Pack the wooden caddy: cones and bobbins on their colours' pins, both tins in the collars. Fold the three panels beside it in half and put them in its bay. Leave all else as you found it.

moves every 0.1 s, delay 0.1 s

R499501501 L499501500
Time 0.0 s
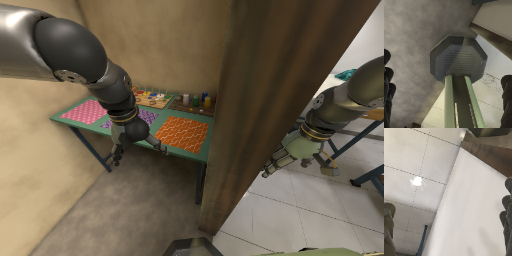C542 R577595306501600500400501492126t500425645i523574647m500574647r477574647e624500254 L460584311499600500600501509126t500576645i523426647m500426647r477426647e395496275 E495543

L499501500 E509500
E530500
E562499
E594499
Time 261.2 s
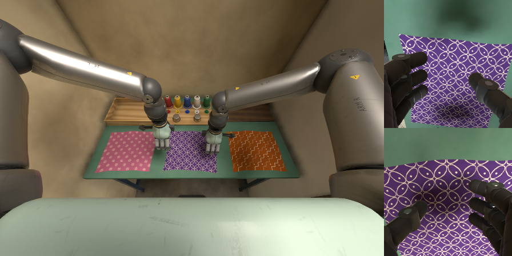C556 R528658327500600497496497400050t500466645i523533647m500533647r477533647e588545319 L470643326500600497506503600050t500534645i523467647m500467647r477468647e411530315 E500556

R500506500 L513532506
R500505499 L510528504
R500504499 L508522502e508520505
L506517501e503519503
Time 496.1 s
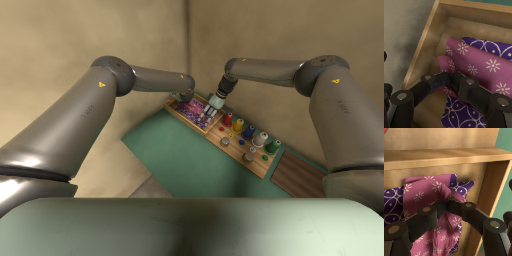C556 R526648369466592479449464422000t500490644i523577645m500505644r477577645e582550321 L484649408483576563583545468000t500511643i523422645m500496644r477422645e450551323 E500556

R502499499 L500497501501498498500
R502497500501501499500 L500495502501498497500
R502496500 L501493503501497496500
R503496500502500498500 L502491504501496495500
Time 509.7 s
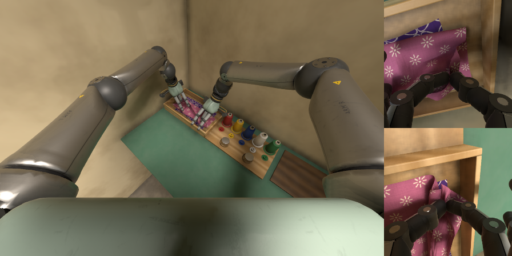C556 R519649361466591476440459431000t500490644i523577645m500504645r477577645e583551320 L481644403515597521449489585000t500510643i523422645m500495645r477422645e440565322 E500556

R514507511498503498500 L505505508503497497500
R514506512500504496500 L506508510503496495500
R514505511502504494500 L508509510504496495500
R513504509502504493500 L508509510504496495500
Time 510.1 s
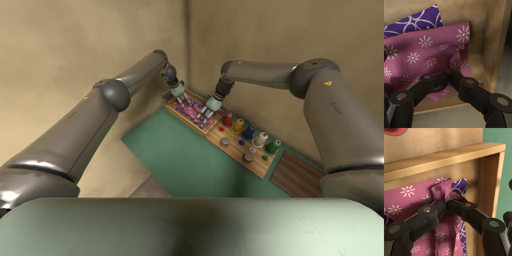C556 R524651367468592477435461435000t500490644i523577645m500504645r477577645e579552321 L484647407519595526445489583000t500510643i523422645m500495645r477422645e442566322 E500556

R510503506502504494500 L505508508503496496500
R507502504502503496500 L503506506503497497500t500489495
R505502502501502497500 L502504504502498498500
L500502502
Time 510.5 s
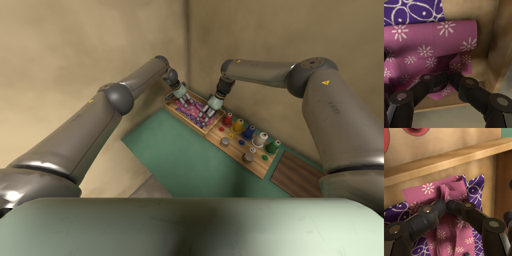C556 R528652370474595481429468437000t500490644i523577645m500505645r477577645e578551322 L487651410523593530441488580000t500510643i523422645m500495645r477422645e444569321 E500556

L498500501501499499500
hold
R501501497
hold
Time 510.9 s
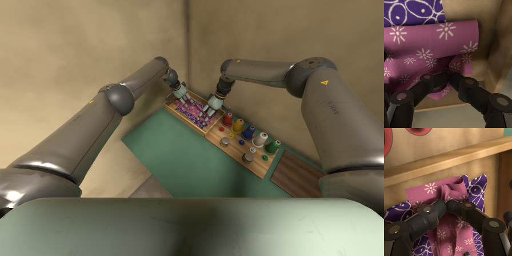C556 R528652371474595481429468437000t500490644i523577645m500505645r477577645e577551322 L487651411524592531440489580000t500510643i523422645m500495645r477422645e444570321 E500556

R501500497 L498498500
R501498497501500499500 L498497499500500501500
R500496496502499499500 L498494499501502502500
R500493496502499499500 L498492499501503502500
R499489496503498498500e504487500 L498489499501504503500
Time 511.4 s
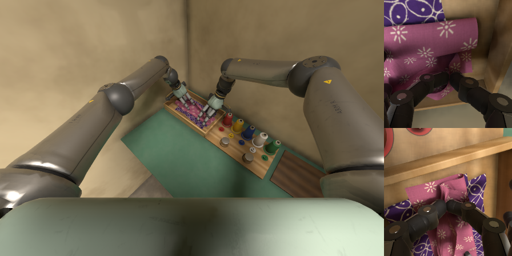C556 R528651371475595483429470436000t500490644i523577645m500505645r477577645e578550321 L487650410523592531442488581000t500510643i523422645m500495645r477422645e444569321 E500556

R499486496505498497500e507484498 L498486498501506504500
R498483495506498497500e509484497 L498482497502507505500
R497480495507497497500e509482496 L498479497502508506500
R497477496507496496500 L498477498502510506500
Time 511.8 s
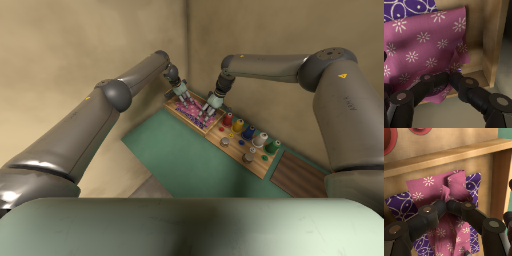C556 R528645370479597489430477432000t500490644i523577645m500505645r477577645e582545320 L487645410520593530450483585000t500510643i523422645m500495645r477422645e442566322 E500556

R497474495508496496500 L499477497503512507500
R497474496509496496500 L499478497504512508500
R498476496510496495500 L499479496504512508500
R498478496509497495500 L499480497504511507500
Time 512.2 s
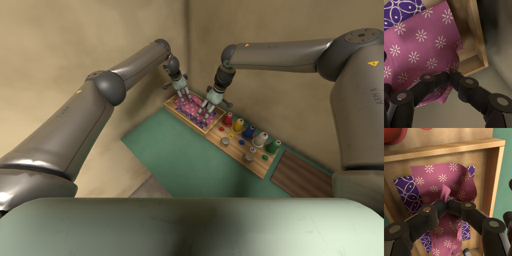C556 R527634369485599500433490426000t500490644i523577645m500505645r477577645e586535318 L487634409516594532467475591000t500510643i523422645m500495645r477422645e441560323 E500556

R498480497508497496500 L499483497504510506500
R498483497507498496500 L500486498503509505500
R498485497506498497500 L499488498503508505500
R499487498505498498500 L500489498503507504500
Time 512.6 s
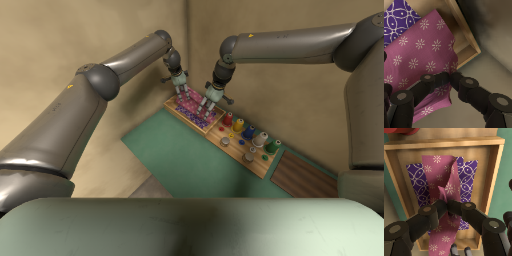C556 R526625368491599512436504423000t500490644i523577645m500505645r477577645e587528316 L486626409512593535484468593000t500510643i523422645m500495645r477422645e438556323 E500556

R499490498504498498500 L499491498502505503500
R499493499503499498500 L500494498501504502500
R499496498502499499500 L500496498501503502500
hold
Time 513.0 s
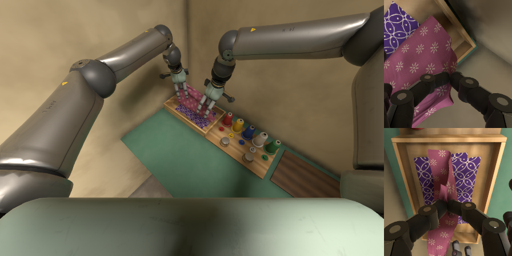C556 R526620368494598518439510422000t500490644i523577645m500505645r477577645e588525315 L486622409511592537493464593000t500510643i523422645m500495645r477422645e436553323 E500556

R500499499
hold
hold
hold
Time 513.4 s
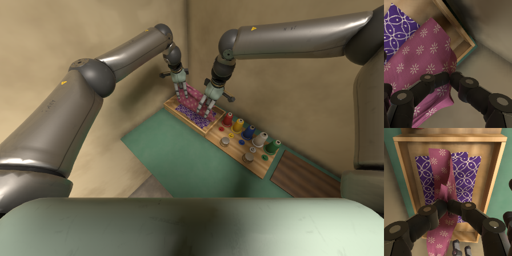C556 R526619368494598519439511421000t500490644i523577645m500505645r477577645e588524315 L486622409510592537495463593000t500510643i523422645m500495645r477422645e436553323 E500556

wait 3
L501500498
hold
L500500499
hold
R500501498 L499501498
R498504497 L498503497499499500500
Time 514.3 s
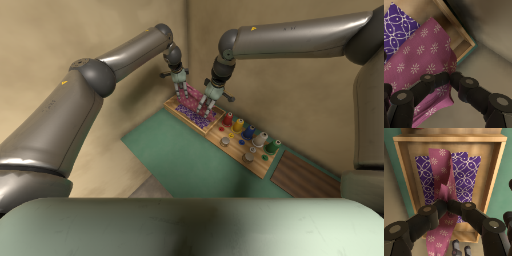C556 R526619368494598519439511421000t500490644i523577645m500505645r477577645e588524315 L486622409510592537495463593000t500510643i523422645m500495645r477422645e437553323 E500556

R496507495 L496507495498498499500
R492512491499500500500 L494512492497496499500
R489517488 L490517489496494499500
R487521485498500499500 L488521486494493499500
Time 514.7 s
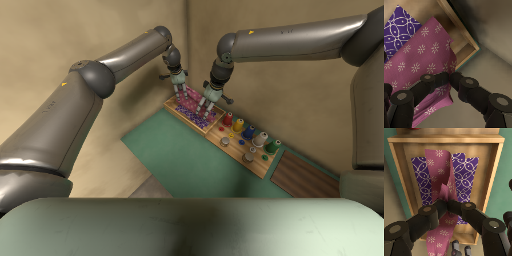C556 R524622366494598518439511421000t500490644i523577645m500505645r477577645e587526316 L485625407510593535491466594000t500510643i523422645m500495645r477422645e435554323 E500556

R486522485498500499500e488509507 L487522485493493499500
R487521486498500500500e489508506 L488521486494493499500
R490518488 L490517489496494499500
R493513490499500500500 L493513491497496500500
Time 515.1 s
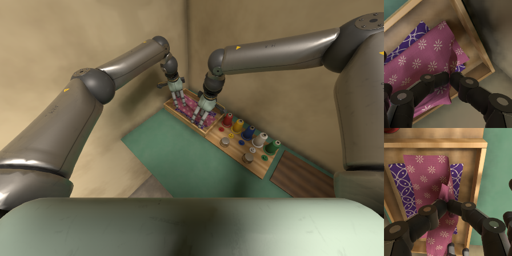C556 R519632360495599515439509421000t500490644i523577645m500505645r477577645e583531318 L480634401508596527481475595000t500510643i523422645m500495645r477422645e433559322 E500556

R495507493 L496508494498498500500
R498504496 L498504497499499500500
hold
hold
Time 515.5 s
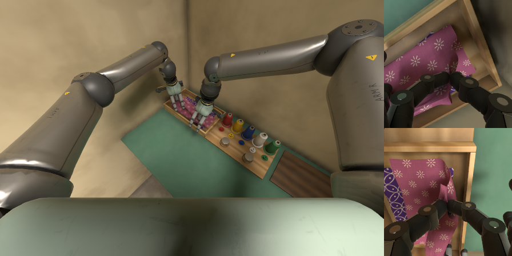C556 R516636357495599514439508421000t500490644i523577645m500505645r477577645e581533319 L478638399507597524477478595000t500510643i523422645m500495645r477422645e432561322 E500556

hold
R498502498499500502500 L500501498499499500500
R497504497497500503500 L499502498498498499500
R497506497497500503500 L499502498498498499500
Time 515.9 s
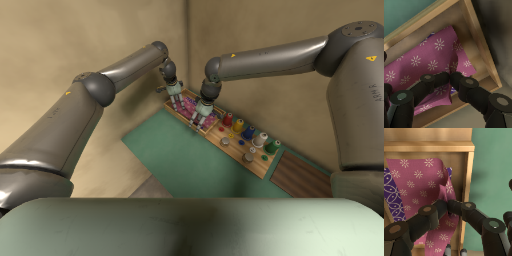C556 R516637357493599513439506421000t500490644i523577645m500505645r477577645e581533319 L478639399507597523476479595000t500510643i523422645m500495645r477422645e433561322 E500556

R497506497497500503500 L500502498498498499500
R499505499497500503500 L501502499499498499500
R502504502497500502500 L502502501499497499500
R505506504497500503500 L503503502499495498500
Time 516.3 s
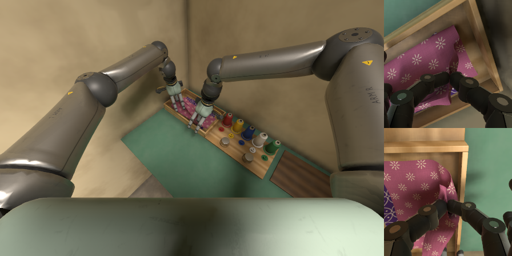C556 R515639356489599508439499421000t500490644i523577645m500505645r477577645e583536319 L478639399508597521472482594000t500510643i523422645m500495645r477422645e434561322 E500556

R508508507496501504500 L504503504499494496500
R510511510494501504500 L504505505499492495500
R511512512492501505500 L506508506499490495500
R512513512492502505500 L507511508499490495500
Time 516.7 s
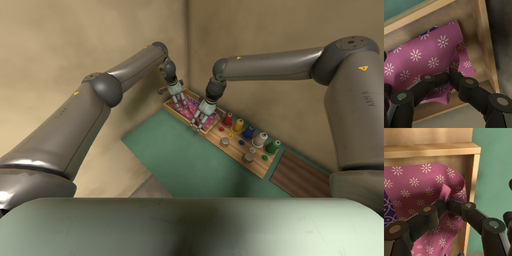C556 R518643360483599500438490422000t500490644i523577645m500505645r477577645e585539319 L480641401512597520461486591000t500510643i523422645m500495645r477422645e438562322 E500556

R512514512493503504500 L508511509500491494500
R510513511494503503500 L507512508501492495500
R508510508495503502500 L505511506501494496500
R506507505497502501500 L504508504501496497500
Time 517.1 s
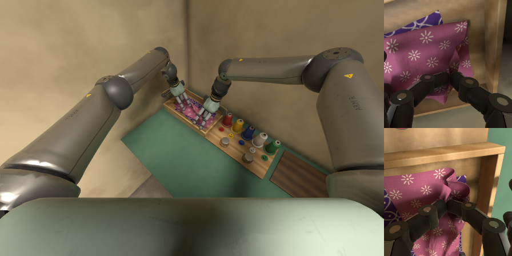C556 R523648365477597491436478426000t500490644i523577645m500505645r477577645e584545320 L483646405516596522449490585000t500510643i523422645m500495645r477422645e445564322 E500556

R504505502 L503506502501497498500
R501502500500501500500
hold
R500500499500500500500
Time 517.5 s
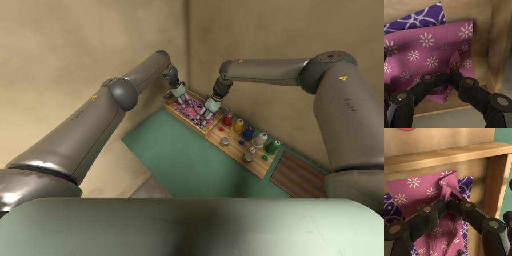C556 R524649367476596489435476428000t500490644i523577645m500505645r477577645e583547320 L484648406518596523446490584000t500510643i523422645m500495645r477422645e448565322 E500556

hold
hold
R500499499500499500500
R499498498501498499500 L499498498500501500500
R499496497502497498500 L498496497
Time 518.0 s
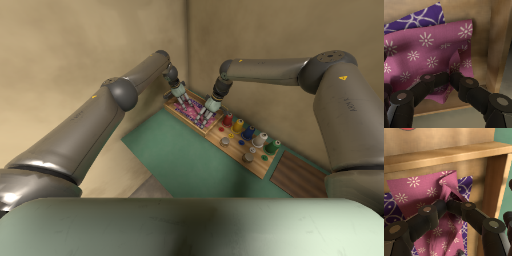C556 R524649367476597489436476427000t500490644i523577645m500505645r477577645e583547320 L484648406518596523446490584000t500510643i523422645m500495645r477422645e448565322 E500556

R498494497503495498500 L498495497501502501500
R498492497504493497500 L498494496501503501500
R498490496504492496500 L498493496501503501500
R497488496505490495500 L497491496501503502500
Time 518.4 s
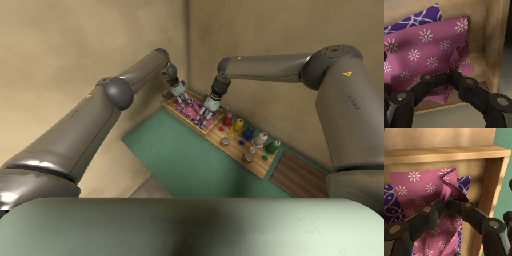C556 R523646366481598492442482421000t500490644i523577645m500505645r477577645e582544320 L484646406518596523449489585000t500510643i523422645m500495645r477422645e445565322 E500556

R496487495506489495500 L497490495501504502500
R496487494507488494500 L496490494501505502500
R495489493507487494500e491481499 L496491493502505503500
R494491493507486494500 L495492493502506503500
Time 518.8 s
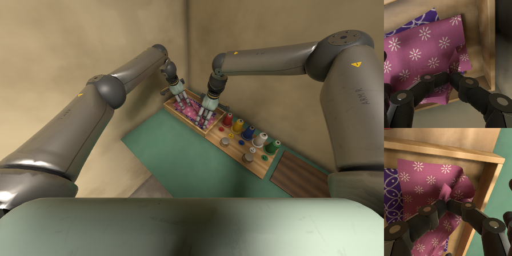C556 R522640364490599499455494411000t500490644i523577645m500505645r477577645e580537320 L482641404516596524456485588000t500510643i523422645m500495645r477422645e440564322 E500556

R495493493506487494500 L494494493501507503500
R494494492505487494500 L495496493500506504500
R494495492504486494500 L496497494500506504500
R493496492504486494500 L497498494500506503500
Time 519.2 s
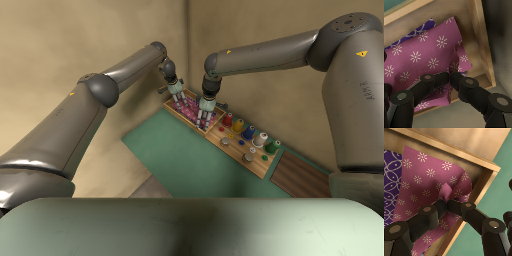C556 R520637362498600506475505403000t500490644i523577645m500505645r477577645e576531320 L480639402513596524465482592000t500510643i523422645m500495645r477422645e435562322 E500556

R493498492503487494500 L496499494500505503500
R494499492503488494500 L496500494500504503500
R495500493503489495500 L497500495500503502500
R495501493502491496500 L498500496500503502500
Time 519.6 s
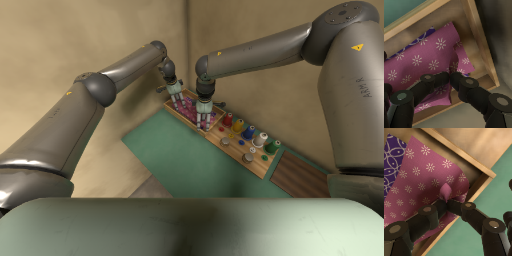C556 R517636359506599511495512401000t500490644i523577645m500505645r477577645e570527320 L478638400510597523473481594000t500510643i523422645m500495645r477422645e433562322 E500556

R496500495502493497500 L498500497500503502500
R497500496502495497500 L498500497
R499501497501497498500 L499500497500501501500
R499501498
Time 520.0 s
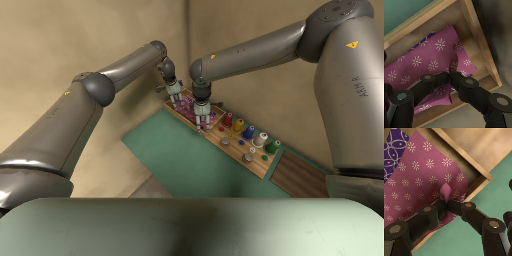C556 R516636357509598515505514401000t500490644i523577645m500505645r477577645e566525320 L477638399509597523476480595000t500510643i523422645m500495645r477422645e432561322 E500556

R500501498500499500500
hold
R500500499
R500500500
R502502501 L501502500500499499500
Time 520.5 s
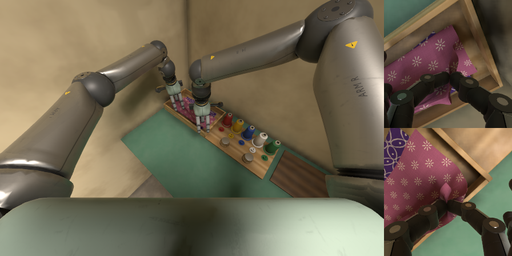C556 R516636357509598515507514401000t500490644i523577645m500505645r477577645e566525320 L478638399509597522477480595000t500510643i523422645m500495645r477422645e432561322 E500556

R505504504499500501500 L502503502
R508506508498500501500 L505505504499497498500
R511508511498500501500 L507506507498496496500
R513511514497500502500 L509510509499496495500
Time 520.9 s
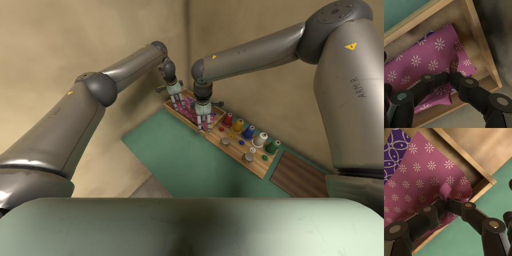C556 R518637359508599513506513401000t500490644i523577645m500505645r477577645e567527320 L479639400510597522474481595000t500510643i523422645m500495645r477422645e435561322 E500556

R515513517495500502500 L510512511501495495500
R515513516494500501500e502518504 L510513510502496495500
R512511512495500501500e500518504 L509512509503497496500
R508508508497500500500 L507509507502498497500
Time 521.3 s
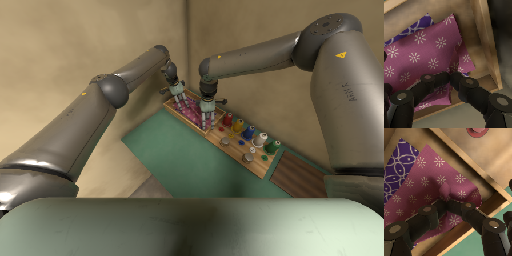C556 R523642366506600506506506400000t500490644i523577645m500505645r477577645e569532321 L483644405516596523467484593000t500510643i523422645m500495645r477422645e442563322 E500556

R505505505498500500500 L504506503502499498500
R502502501 L502503500
R501501500
hold
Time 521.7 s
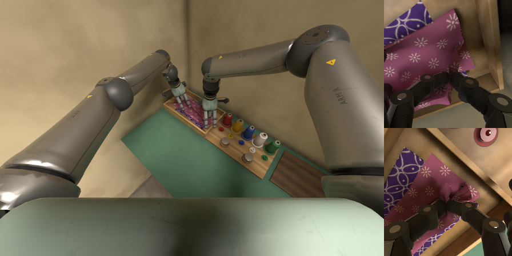C556 R526645369506600502506502400000t500490644i523577645m500505645r477577645e568536322 L485647407518595525464482592000t500510643i523422645m500495645r477422645e445565322 E500556

hold
hold
Rt500511495i500504499m500484492r500504499 Lt500491496i500497498m500516492r500497499
Rt500504498i500513494m500495497r500513494 Lt500497499i500488493m500505497r500487493
Rt500496500i500519489m500506500r500519489 Lt500503501i500486492m500494501r500482489
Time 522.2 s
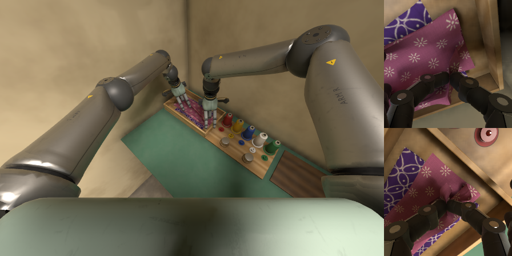C556 R526645369506600502506502400000t500490644i523580644m500505645r477580644e568536322 L485647407518595526464482592000t500510643i523421645m500495645r477420644e445565322 E500556

Rt500494501i500517489m500509502r500517489 Lt500505501i500483489m500491501r500484489
Rt500494501i500513491m500509502r500513490 Lt500506502i500487491m500491502r500488491
Rt500496501i500508493m500506501r500508493 Lt500504501i500490492m500494501r500491493
Rm500502500 Li500494495m500498501
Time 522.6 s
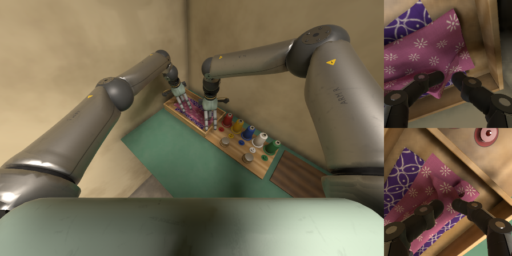C556 R526645369506600502506502400011t500485645i523600631m500513647r477599632e568536322 L485647407518595526464482592010t500515645i523402633m500487646r477401632e445565322 E500556

Ri500502498 Li500496497
Rt500496500i500504496m500503500 Lt500504500m500497500
Rt500495500i500504496m500505500 Lt500505500m500495500
Rm500504500
hold
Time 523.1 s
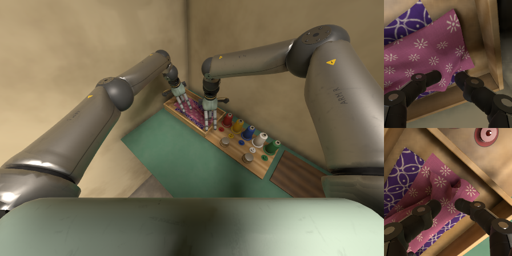C556 R526645369506600502506502400017t500482645i523599632m500517647r477602629e568536322 L485647407518595526464482592017t500518645i523397629m500484647r477397629e445565322 E500556

hold
Lm500501500
Rt500497500m500504500 Lt500503500m500497500
Rt500496500 Lt500504500m500496500
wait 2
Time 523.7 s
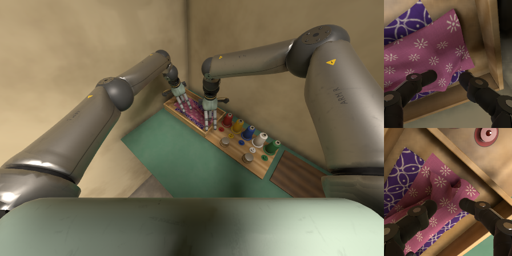C556 R526645369506600502506502400027t500477645i523599632m500522647r477602629e568536322 L485647407518595526464482592027t500523645i523397629m500478647r477397629e445565322 E500556

Rm500501500
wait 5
R500499499500501500500 L500498498
R499496499500502500500 L501495498
R499492499501503501500 L501490497501502501500
R498488499501505501500 L501485496501503502500
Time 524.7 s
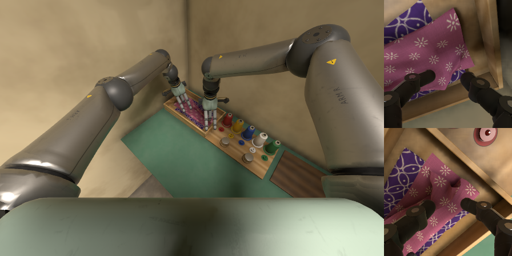C556 R526644369506600502505502400030t500476645i523599632m500523647r477602629e568535322 L485646407518595526464482592030t500524645i523397629m500477647r477397629e445565322 E500556

R498485499501506501500 L501483496501503502500
R498484499501506501500 L501482496501503501500
R499488499501504501500 L501485496501502501500
R499492499501503501500 L500490496500502501500
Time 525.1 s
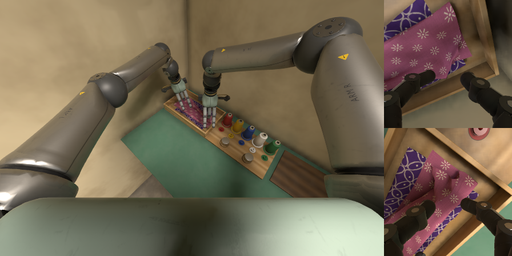C556 R525638369504600503496503400030t500476645i523599632m500523647r477602629e570532321 L486639406517595526469480593030t500524645i523397629m500477647r477397629e441562322 E500556

R499495500 L500495497
R500498500500501500500
hold
L500500499
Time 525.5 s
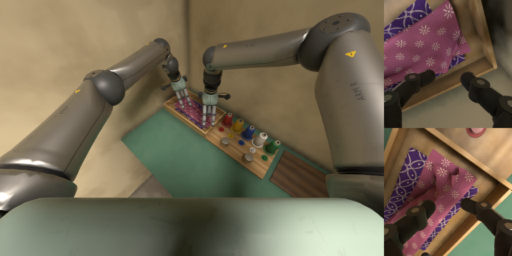C556 R525635369504600504493504400030t500476645i523599632m500523647r477602629e571531320 L486636406517595526471480594030t500524645i523397629m500477647r477397629e440560323 E500556

hold
Ri500502498
Rt500497501i500501499m500503501r500498502
Rt500483505i500495504m500516504r500491508
Rt500468504i500489507m500534503r500481513
Rt500456500i500482511m500539500r500476515
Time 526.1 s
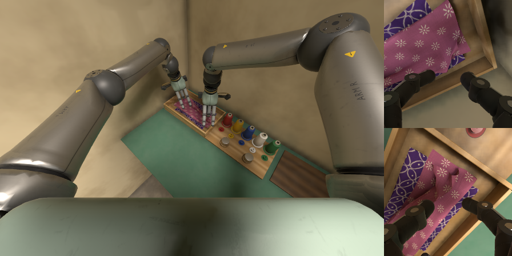C556 R525635369504600504493504400038t500472647i523596635m500528648r477600631e571531320 L486636406517595526471480594030t500524645i523397629m500477647r477397629e440560323 E500556

Rt500465497i500486507m500535496r500480511
Ri500493503
Rt500488496i500500499m500511497
Rt500493497i500504497
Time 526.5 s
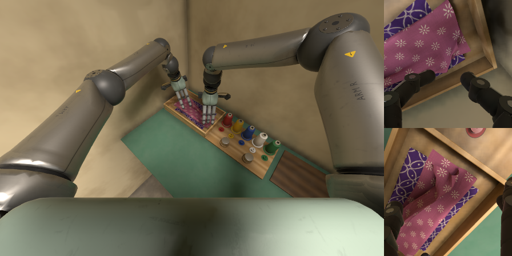C556 R525635369504600504493504400121t500431648i523574648m500570648r477576646e571531320 L486636406517595526471480594030t500524645i523397629m500477647r477397629e440560323 E500556

Rt500496498i500501498m500501500r500498500
R500501499500501500500t500501499i500497498m500496500r500495500
R500501499500502500500t500505499i500494497m500492500r500493500
R500501499500503500500t500509500i500492497m500490500r500491500
